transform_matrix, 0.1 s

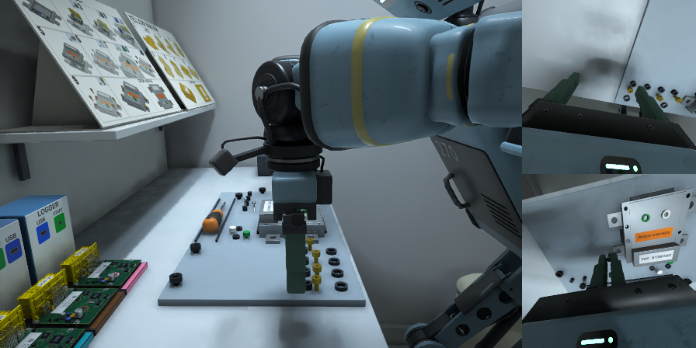R 465 -89 104, 0 0 -100, -6 100 0, 8. L 447 327 93, 0 0 -100, 1 -100 0, 101. Base. Camera 451 759 308, 8 -97 -23, -100 -7 -4
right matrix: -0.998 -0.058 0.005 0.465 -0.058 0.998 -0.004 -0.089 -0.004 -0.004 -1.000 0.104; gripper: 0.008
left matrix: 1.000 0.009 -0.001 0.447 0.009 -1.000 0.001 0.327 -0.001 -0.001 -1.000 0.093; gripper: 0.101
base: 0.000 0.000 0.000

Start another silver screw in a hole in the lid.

right matrix: -0.888 -0.459 0.006 0.428 -0.459 0.888 -0.002 -0.065 -0.004 -0.004 -1.000 0.100; gripper: 0.000
